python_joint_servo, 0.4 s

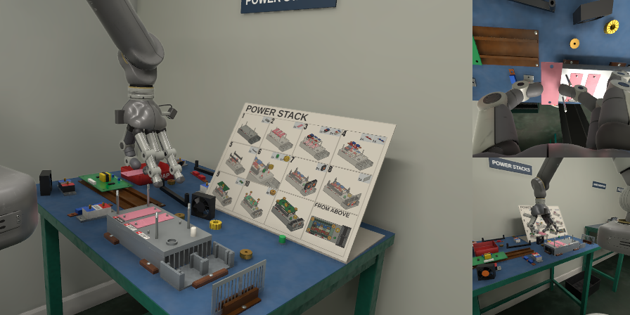R joints -31 24 -24 117 1 49 90, 521 83 127, 0 -1 -100, -24 -97 1, 27, tips 0 -27 158, 30 115 165, 0 23 160, -30 116 164. Torso joints 747. Base. Camera -134 -564 391, 84 49 -24, 51 -86 6
arm.servo_j([-0.549, 0.422, -0.424, 2.041, 0.016, 0.852, 1.573])
arm.gripper.move(0.027)
arm.move_thumb(0.000, -0.027, 0.158)
arm.move_index(0.030, 0.115, 0.165)
arm.move_middle(0.000, 0.023, 0.160)
arm.move_ring(-0.030, 0.116, 0.164)
torso.move(0.747)
base.move(0.000, 0.000, 0.000)

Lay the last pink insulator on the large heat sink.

arm.servo_j([-0.391, 0.320, -0.467, 2.244, 0.044, 0.726, 1.386])
arm.gripper.move(0.024)
arm.move_thumb(0.000, -0.026, 0.158)
arm.move_index(0.030, 0.120, 0.160)
arm.move_middle(0.000, 0.022, 0.160)
